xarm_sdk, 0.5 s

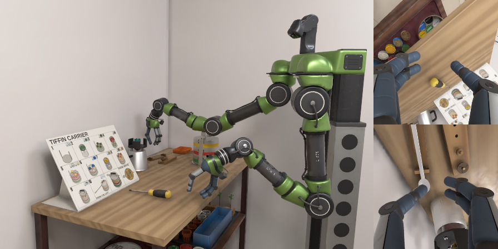R 748 -483 936, -4 7 -100, -81 58 7, 28, tips 0 -23 146, 12 22 147, -12 22 146. L 479 221 903, 50 2 -87, 76 47 45, 50, tips 0 34 145, 12 -34 147, -12 -33 146. Base. Camera 478 1408 1342, 4 -99 -15, -100 -4 2
right.set_servo_cartesian([748.4, -482.9, 936.4, 176.1, 1.8, -126.0])
right.set_gripper_position(186)
right.move_thumb(0.0, -22.7, 145.6)
right.move_index(11.5, 22.0, 146.8)
right.move_middle(-11.5, 21.9, 146.4)
left.set_servo_cartesian([479.3, 221.0, 903.4, 152.7, 12.6, 115.1])
left.set_gripper_position(339)
left.move_thumb(0.0, 34.2, 145.5)
left.move_index(11.5, -33.6, 146.9)
left.move_middle(-11.5, -32.8, 146.2)
base.move(0.0, 0.0, 0.0)

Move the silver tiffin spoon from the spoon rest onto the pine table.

right.set_servo_cartesian([751.5, -532.2, 892.6, 176.9, -0.1, -128.2])
right.set_gripper_position(187)
right.move_thumb(0.0, -22.7, 145.8)
right.move_index(11.5, 21.9, 147.2)
right.move_middle(-11.5, 22.2, 146.4)
left.set_servo_cartesian([479.2, 220.8, 903.3, 152.8, 12.5, 115.1])
left.move_thumb(0.0, 34.1, 145.5)
left.move_index(11.5, -33.1, 146.9)
left.move_middle(-11.5, -33.1, 146.2)
